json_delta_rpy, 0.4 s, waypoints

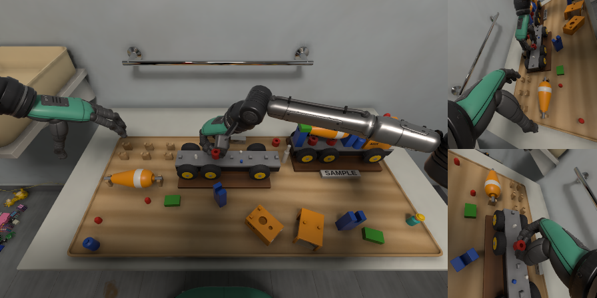R 500 23 841, -1 -5 -100, 54 84 -5, 21, tips 15 29 124, 24 64 125, 6 66 125, -10 43 56, -22 42 51. L 444 302 940, 0 1 -100, -53 85 1, 96, tips 15 19 120, 21 -112 120, 4 -113 121, -12 -113 118, -29 -110 98. Base. Head 0 43. Camera 136 0 1291, 64 0 -77, 0 -100 0

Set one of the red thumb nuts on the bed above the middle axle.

{"right": {"position": {"x": 0.0, "y": 1.1, "z": 0.6}, "rotation": {"roll": 0.0, "pitch": -1.8, "yaw": -46.7}, "grip": 0.06, "thumb": {"thumb_x": 1.1, "thumb_y": 7.8, "thumb_z": -2.0}, "index": {"index_x": -1.0, "index_y": -4.5, "index_z": -1.1}, "middle": {"middle_x": 0.0, "middle_y": -3.7, "middle_z": -1.2}, "ring": {"ring_x": -0.2, "ring_y": 0.3, "ring_z": -0.5}, "little": {"little_x": 0.4, "little_y": 0.0, "little_z": 0.1}}, "left": {"position": {"x": -0.1, "y": -0.2, "z": 0.1}, "thumb": {"thumb_x": 0.1, "thumb_y": 0.2, "thumb_z": -0.4}, "index": {"index_x": -0.1, "index_y": -0.1, "index_z": -0.1}, "middle": {"middle_x": 0.0, "middle_y": 0.8, "middle_z": 0.5}, "ring": {"ring_x": -0.1, "ring_y": 0.4, "ring_z": 0.6}, "little": {"little_x": 0.1, "little_y": -0.5, "little_z": 0.0}}, "base": {"forward": 0.0, "left": 0.1, "turn_left": 0.0}, "head": {"pan": 0.1, "tilt": 0.0}}
